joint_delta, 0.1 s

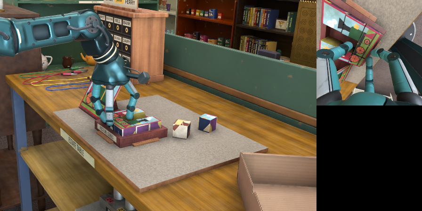R joints -35 -11 104 -10 -55 -162, 336 165 65, -1 2 -100, -94 -35 0, 38, tips 0 -54 152, 12 7 152, -12 7 153. Torso joints 812. Base. Camera 241 -718 406, 23 92 -33, 97 -22 4

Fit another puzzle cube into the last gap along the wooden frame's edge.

R513539514491439506501t500500500i499500500m500501499 B500500500
